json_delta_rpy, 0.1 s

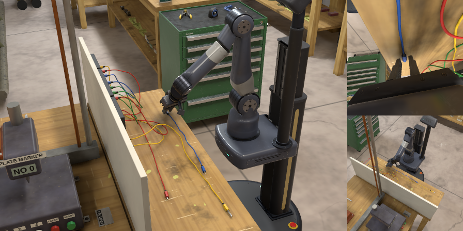R 378 -139 22, 15 -55 -82, 96 27 0, 21. Base. Camera 890 1478 1051, -27 -80 -53, -94 33 -3

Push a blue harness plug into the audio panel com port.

{"arm": {"position": {"x": 0.0, "y": -0.2, "z": -1.9}}}
